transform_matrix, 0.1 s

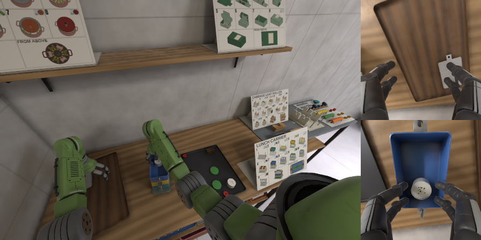R 589 -52 999, 0 0 -100, 15 99 0, 55, tips 19 -34 147, 18 37 146, -18 37 146, -18 -35 146. L 588 289 1000, 0 0 -100, 15 99 0, 106, tips 18 61 146, 18 -61 146, -18 -61 147, -18 61 147. Base. Camera 114 -27 1689, 72 -25 -65, -32 -95 0
right matrix: -0.988 0.154 0.004 0.589 0.154 0.988 0.000 -0.052 -0.004 0.001 -1.000 0.999; gripper: 0.055; thumb: 0.019 -0.034 0.147; index: 0.018 0.037 0.146; middle: -0.018 0.037 0.146; ring: -0.018 -0.035 0.146
left matrix: -0.988 0.155 -0.001 0.588 0.155 0.988 -0.004 0.289 0.000 -0.004 -1.000 1.000; gripper: 0.106; thumb: 0.018 0.061 0.146; index: 0.018 -0.061 0.146; middle: -0.018 -0.061 0.147; ring: -0.018 0.061 0.147
base: 0.000 0.000 0.000

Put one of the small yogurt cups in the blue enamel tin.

right matrix: -0.988 0.157 -0.002 0.588 0.157 0.988 -0.001 -0.053 0.001 -0.001 -1.000 1.025; gripper: 0.061; thumb: 0.019 -0.034 0.146; index: 0.018 0.043 0.146; middle: -0.018 0.045 0.146; ring: -0.018 -0.049 0.147
left matrix: -0.988 0.154 -0.001 0.589 0.154 0.988 -0.003 0.290 0.000 -0.003 -1.000 0.999; thumb: 0.018 0.061 0.147; middle: -0.018 -0.060 0.147
